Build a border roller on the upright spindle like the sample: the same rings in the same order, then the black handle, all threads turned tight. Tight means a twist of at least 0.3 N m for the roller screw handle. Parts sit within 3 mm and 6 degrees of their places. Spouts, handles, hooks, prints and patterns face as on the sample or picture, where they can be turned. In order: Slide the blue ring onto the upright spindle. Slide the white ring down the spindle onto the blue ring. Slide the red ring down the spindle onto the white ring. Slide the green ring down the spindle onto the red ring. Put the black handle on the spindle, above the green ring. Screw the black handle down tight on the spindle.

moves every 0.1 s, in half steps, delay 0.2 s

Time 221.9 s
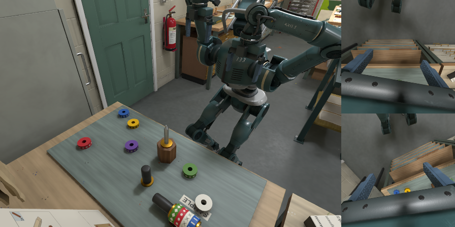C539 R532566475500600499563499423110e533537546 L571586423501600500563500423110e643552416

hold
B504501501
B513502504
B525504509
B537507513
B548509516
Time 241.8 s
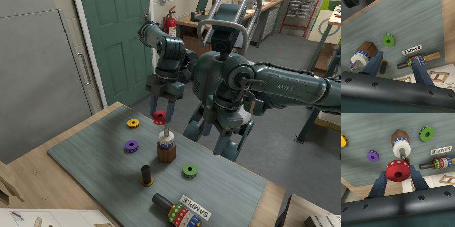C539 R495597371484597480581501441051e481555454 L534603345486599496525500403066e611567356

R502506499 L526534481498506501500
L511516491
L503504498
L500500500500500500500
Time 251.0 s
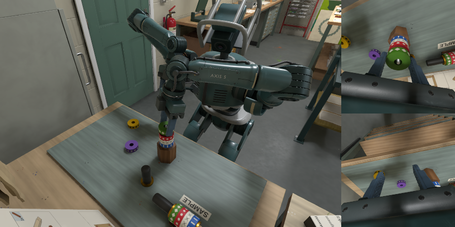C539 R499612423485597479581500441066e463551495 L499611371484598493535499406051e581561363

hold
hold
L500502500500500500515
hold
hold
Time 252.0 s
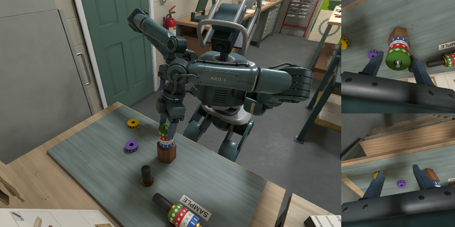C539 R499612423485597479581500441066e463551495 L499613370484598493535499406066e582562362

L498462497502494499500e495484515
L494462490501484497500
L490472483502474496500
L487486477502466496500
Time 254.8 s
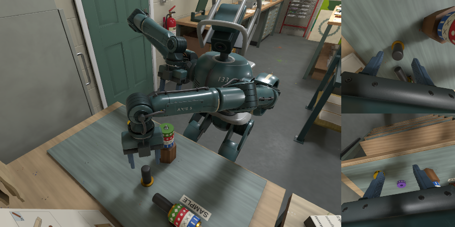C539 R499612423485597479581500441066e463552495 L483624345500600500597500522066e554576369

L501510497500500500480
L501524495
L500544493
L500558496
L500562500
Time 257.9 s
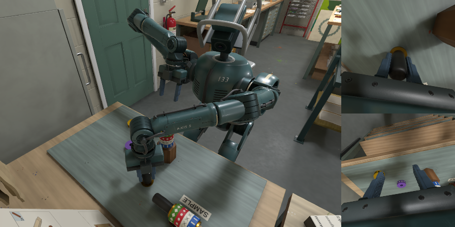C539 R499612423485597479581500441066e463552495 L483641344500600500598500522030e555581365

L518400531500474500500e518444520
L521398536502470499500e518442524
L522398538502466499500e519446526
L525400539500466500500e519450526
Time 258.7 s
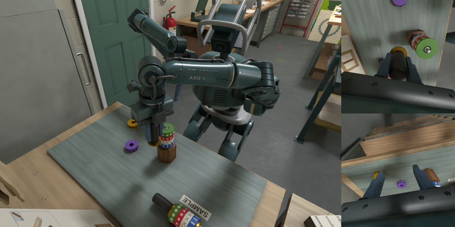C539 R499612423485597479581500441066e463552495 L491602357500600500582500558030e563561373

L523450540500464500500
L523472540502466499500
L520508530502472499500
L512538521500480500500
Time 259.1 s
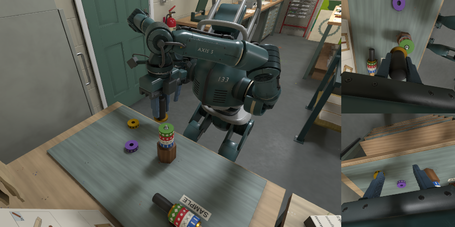C539 R499612423485597479581500441066e463552495 L496587366500600500563500578030e567553379

L506548510500490500500
L502540503500496500500e512498493
L500522500
L500506500
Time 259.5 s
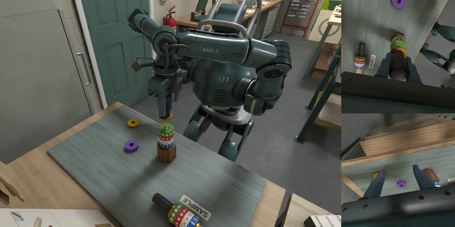C539 R499612423485597479581500442066e463552495 L499593371500600500550500587030e572551378

hold
hold
L500502500500494500500
L500504500500488500500
L500508500500478500500
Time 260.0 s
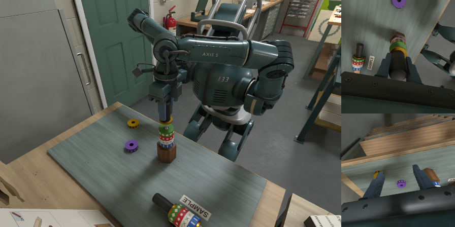C539 R499612423485597479581500441066e463551495 L499596371500600500549500587030e573551377

L500512500499468498500
L502514499499468498500
L502514499502472499500
L500514500502482499500
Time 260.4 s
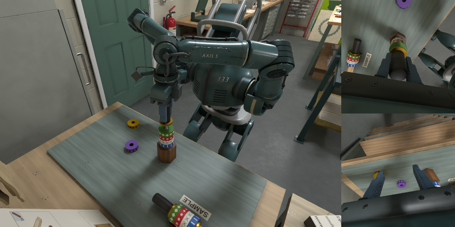C539 R499612423485597479581500441066e463551495 L499598371501600500535500594030e573550378

L500518500500492500500
L500518500
L502514499500508500500
L500510500500546500500e498508492
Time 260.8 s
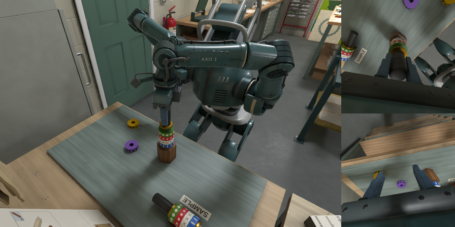C539 R499612423485597479581500441066e463551495 L499601371501600500521499598030e573551377

L498504501500588500500e498514485
L498504501502608499500
L500504500502612499500
L500504500502612499500e496522477
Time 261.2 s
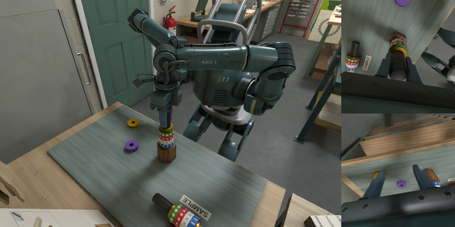C539 R499612423485597479581500442066e463552495 L499603370501600499551500586030e574552375

L498504501502612499500
L498504501502612499500
L501504502502614499500e495522482
L501504502502614499500
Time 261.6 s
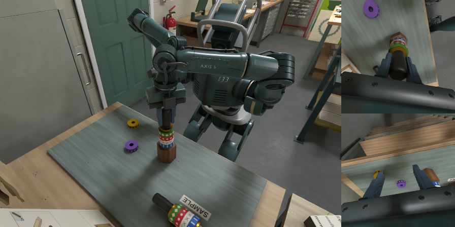C539 R499612423485597479581500441066e463551495 L499603370501600499598499521030e573557370

L501504502502614499500
L501504502502612499500e492520486
L501504502502614499500
L501504502499614498500
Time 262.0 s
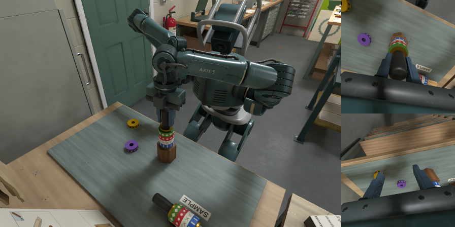C539 R499612423485597479581500441066e463552495 L499603370501600500582500442030e572562366

L501504502502614499500e493520488
L501504502502614499500
L501504502500614500500
L503504501500614500500e497518490
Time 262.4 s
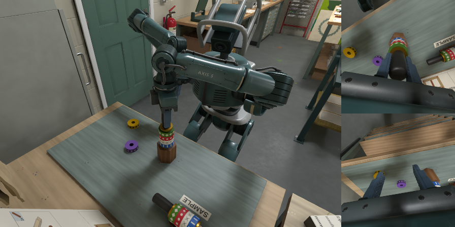C539 R499612423485597479581500441066e463552495 L499603371501600500513500401030e571566364

L503504501500614500500
L503504501502614499500e495516491
L502504499502612499500e501502497
L502504499500612500500
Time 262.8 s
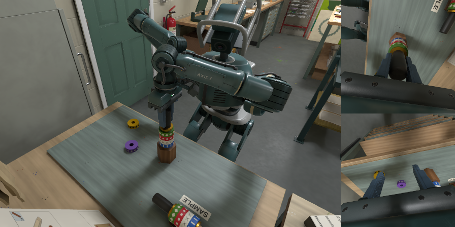C539 R499612423485597479581500441066e463552495 L499603371501600500435500424030e570570362

L502504499500612500500e501506497
L502504499502612499500e503498501
L502504499502614499500
L502504499503614501500e501502497
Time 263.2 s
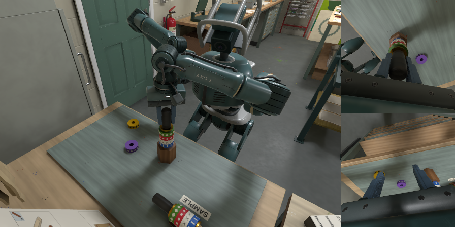C539 R499612423485597479581500441066e463552495 L499603371501600500400501496030e570571361

L502504499503614501500e504496500
L502504499503612501500
L502504499502604499500e496514493
L500504500502566499500
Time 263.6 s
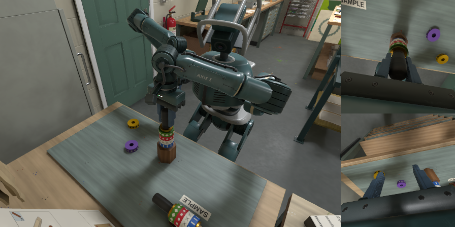C539 R499612423485597479581500441066e463551495 L499603371501600500430501571030e570570361

L500504500502526499500
hold
hold
L500502500502498499511
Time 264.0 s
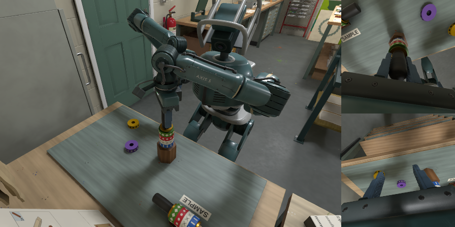C539 R499612423485597479581500441066e463551495 L499603371501600499472501596030e569572361

L500502500502488499500
L500500500502454499500
L500498500500416500500e506486506
L500498500500396500500
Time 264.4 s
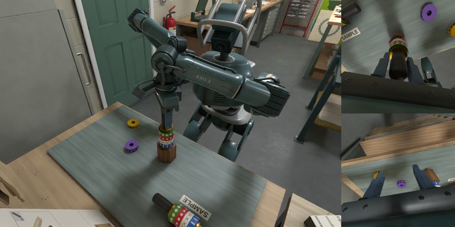C539 R499612423485597479581500441066e463551495 L499604371502600500469501595041e569572361

L501500502500390500500e507482508
L500500500500388500500
L500500500500388500500e506480510
L500500500499388498500
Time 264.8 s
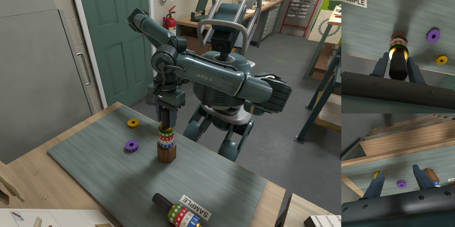C539 R499612423485597479581500441066e463551495 L499603371501600500415501552041e570569362

L500498500499388498500e505478513
L498500501498390501500
L500500500498388501500e505480513
L500500500500388500500
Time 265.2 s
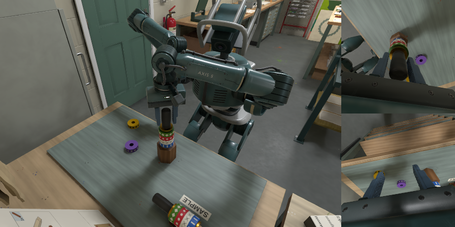C539 R499612423485597479581500441066e463551495 L499603371501600500404501472041e571565364

L500498500500388500500e503478517
L500500500502390499500
L500500500500390500500e502476520
L500500500499388498500
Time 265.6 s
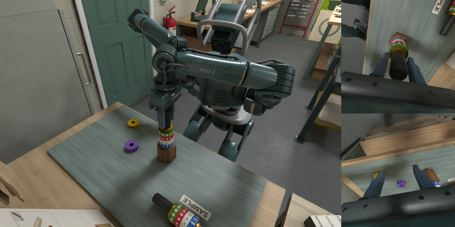C539 R499612423485597479581500441066e463552495 L499603371501600500456500410041e573561367

L500500500499388498500e501478522
L498500501500388500500
L500500500500388500500
L500500500500388500500e502496503
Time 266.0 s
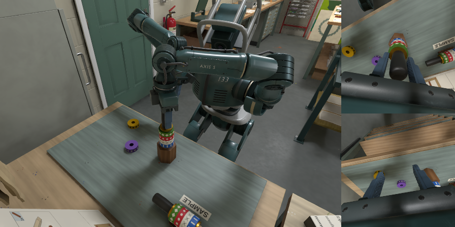C539 R499612423485597479581500441066e463552495 L499603371502600500536499407041e573556371

L500500500500390500500e502500499
L500500500500388500500e501502497
L500500500500388500500
L500500500499390498500e500500500
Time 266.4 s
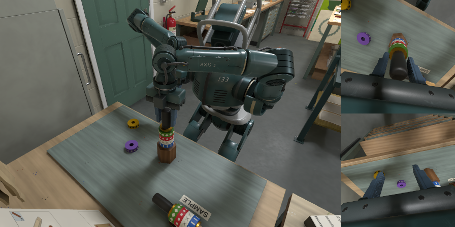C539 R499612423485597479581500441066e463551495 L499603371501600500593499464041e573554373

L500500500499396498480
L500500500500436500500
L500500500498488501500
L500500500500544500500
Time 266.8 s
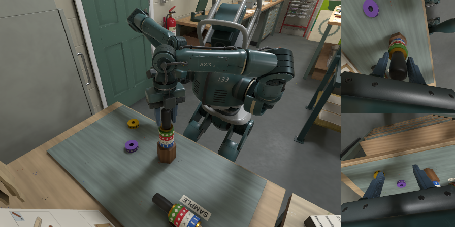C539 R499612423485597479581500441066e463551495 L499603371502600500591498542037e573554373

L500500500500584500500
L500500500501604502500e500520479
L500500500501610502500
L500500500500612500500
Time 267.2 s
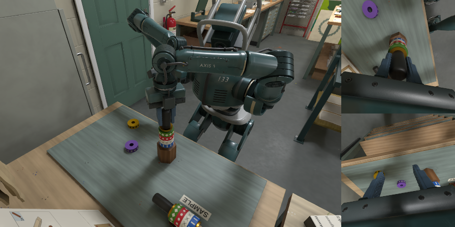C539 R499612423485597479581500441066e463551495 L499603371502600500598499521030e573556372

L500500500502612499500e497520483
L500500500503612501500
L501500502503612501500
L501500502502612499500e497520488
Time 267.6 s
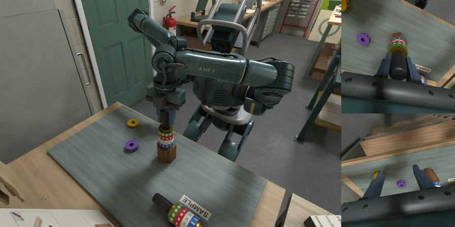C539 R499612423485597479581500441066e463551495 L499603371502600500582498443030e572560368

L501500502503610501500
L501500502503612501500e496518489
L501502502502612499500
L501502502502612499500
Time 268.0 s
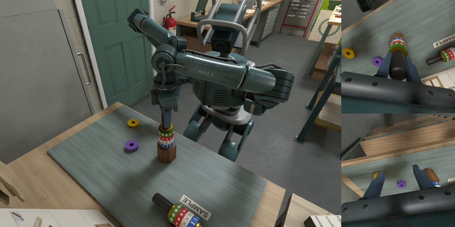C539 R499612423485597479581500441066e463552495 L499603371501600499513499401030e571565364

L501502502502612499500e494518490
L503502501502612499500
L503502501503612498500
L503502501502612499500e496506498
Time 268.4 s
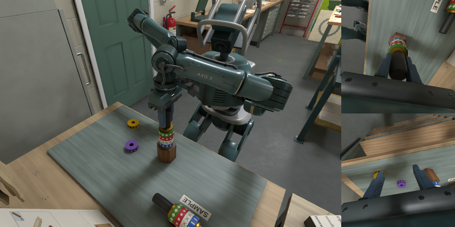C539 R499612423485597479581500441066e463551495 L499603371501600499435500424030e570569362

L503502501502612499500e501496502
L501502502502612499500
L501502502502612499500e498498501
L502502499501612497500e499496503
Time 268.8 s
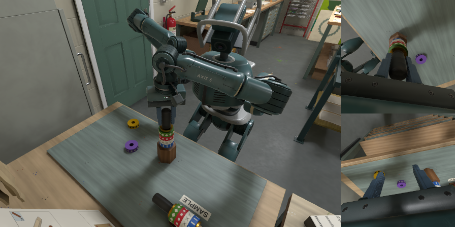C539 R499612423485597479581500441066e463551495 L499603371500600499400500496030e570570361

L502502499502612499500e498502501
L502502499502612499500e499498503
L500502500500604500500
L500502500500566500500
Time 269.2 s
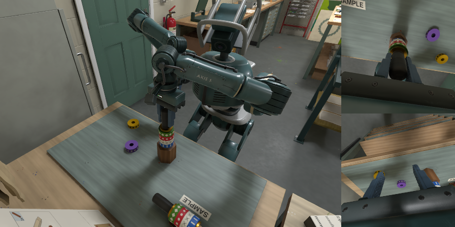C539 R499612423485597479581500441066e463552495 L499603371501600500430500571030e570571361

hold
L500502500500504500500
hold
hold
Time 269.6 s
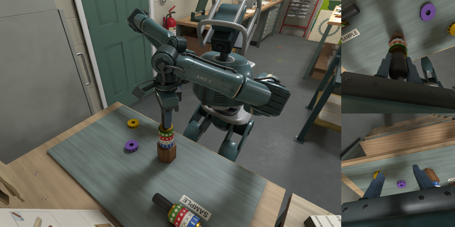C539 R499612423485597479581500442066e463552495 L499603371501600500472500596030e569572361

L500500500500496500511
L500500500500486500500
L500500500500452500500e505488504
L500500500500416500500
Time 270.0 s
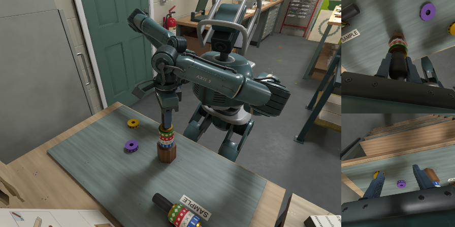C539 R499612423485597479581500441066e463552495 L499603371501600500472500596032e569572361

L500500500499396498500e508480509
L500500500499390498500
L500498500500390500500e506480510
L500500500500388500500
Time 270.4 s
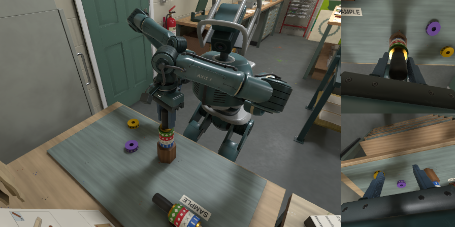C539 R499612423485597479581500441066e463551495 L499604371501600500427501568041e570569362

L500500500500388500500e507480512
L500500500499390498500
L500498500499388498500e504478514
L500500500500388500500
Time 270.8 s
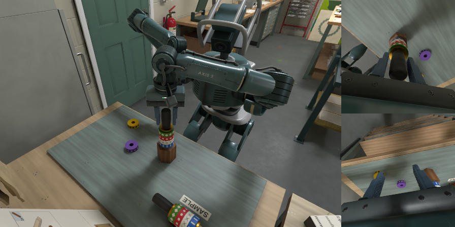C539 R499612423485597479581500441066e463552495 L499604371501600500400501493041e572565364

L500500500498388501500e505478516
L500500500499388498500
L499498503500388500500e502478520
L500500500500388500500
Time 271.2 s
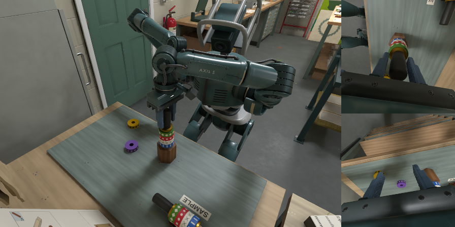C539 R499612423485597479581500441066e463551495 L499604370501600500438501422041e573560367

L500500500500388500500e503478521
L500500500500388500500
L500500500500388500500
L500500500500388500500e500494507
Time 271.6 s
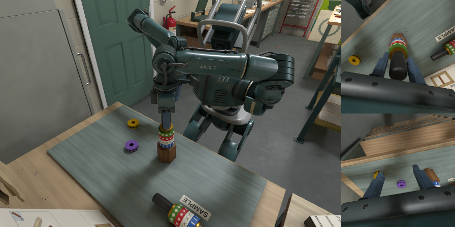C539 R499612423485597479581500441066e463552495 L499604371501600500517500401041e573556371

L500500500500390500500e500500500
L500500500500390500500e498502497
L500500500499388498500
L500500500499388498500e499502498
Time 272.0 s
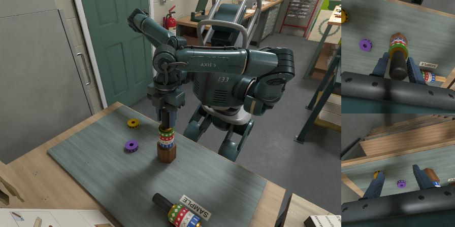C539 R499612423485597479581500441066e463552495 L499603371501600500584499446041e573554373

L500500500500388500500e500506493
L500502500500388500500
L500500500500388500500e502500499
L498498501498396501480
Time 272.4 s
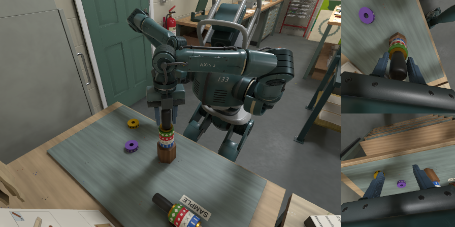C539 R499612423485597479581500441066e463551495 L499604371502600500597498525041e573554373

L499500498500436500500
L500500500500488500500
L501500502500544500500
L501500502500584500500
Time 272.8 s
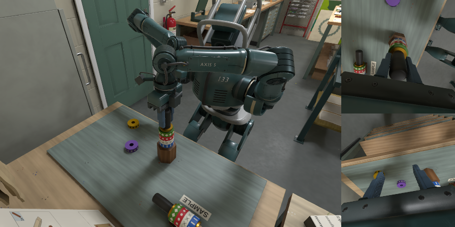C539 R499612423485597479581500441066e463551495 L499604371501600500559499581031e573554374

L500500500502606499500
L500500500502610499500e498522480
L500500500502612499500
L500500500502612499500e497520483
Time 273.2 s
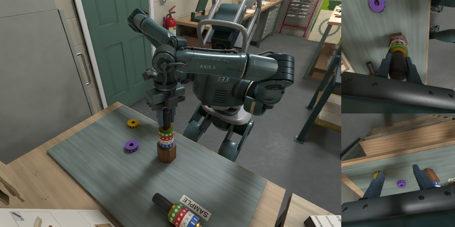C539 R499612423485597479581500441066e463551495 L499604371501600500591499541031e573557370

L500500500502612499500
L500500500502610499500e496520486
L500500500502610499500
L500500500502612499500e496520489
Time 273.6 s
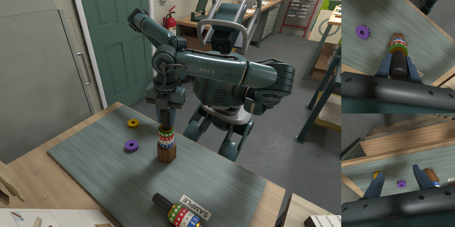C539 R499612423485597479581500441066e463551495 L499604371501600500592499460031e572562366

L500500500502612499500
L500500500502612499500
L500502500503612501500e497518490
L500502500503612501500
